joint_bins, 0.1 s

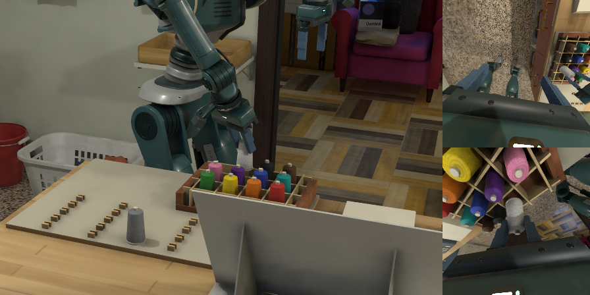R joints -38 126 -10 111 -18 27 82, 373 -353 139, 13 42 -90, -95 30 0, 33. L joints 104 2 -89 84 -76 92 -97, 410 -76 324, 0 0 -100, 0 -100 0, 110. Torso joints 466. Base. Camera 1154 -1819 772, -47 81 -36, 86 51 3

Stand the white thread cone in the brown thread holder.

125 127 130 127 128 127 127 0 128 128 128 128 128 128 128 255 128 128 128 128
